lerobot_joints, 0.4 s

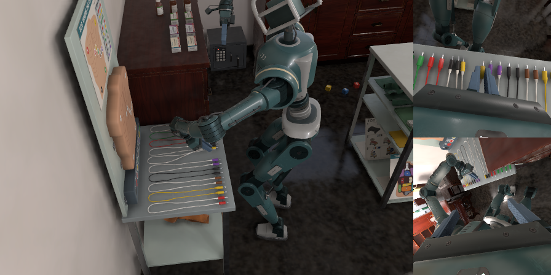R joints -25 132 52 119 -22 60 -143, 324 -88 1178, -5 60 -80, 17 -79 -59, 110. L joints 83 53 -115 94 118 -81 46, 324 253 804, -60 -23 -77, -27 96 -7, 10. Torso joints 377. Base. Camera -22 1460 2028, 21 -71 -68, -97 -24 -4
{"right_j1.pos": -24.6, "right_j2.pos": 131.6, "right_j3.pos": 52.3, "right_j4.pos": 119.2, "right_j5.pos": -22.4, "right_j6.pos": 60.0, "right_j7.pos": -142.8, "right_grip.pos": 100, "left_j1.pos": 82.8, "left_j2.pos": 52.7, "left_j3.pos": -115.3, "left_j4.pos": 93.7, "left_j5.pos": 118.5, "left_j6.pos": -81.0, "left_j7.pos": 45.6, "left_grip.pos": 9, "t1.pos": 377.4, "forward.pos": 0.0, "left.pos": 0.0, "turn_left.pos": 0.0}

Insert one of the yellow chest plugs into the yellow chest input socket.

{"right_j1.pos": -24.6, "right_j2.pos": 131.6, "right_j3.pos": 52.3, "right_j4.pos": 119.1, "right_j5.pos": -22.3, "right_j6.pos": 60.1, "right_j7.pos": -142.7, "right_grip.pos": 100, "left_j1.pos": 91.7, "left_j2.pos": 60.5, "left_j3.pos": -111.9, "left_j4.pos": 102.5, "left_j5.pos": 106.9, "left_j6.pos": -81.7, "left_j7.pos": 15.9, "left_grip.pos": 0, "t1.pos": 376.7, "forward.pos": 0.0, "left.pos": 0.0, "turn_left.pos": 0.0}
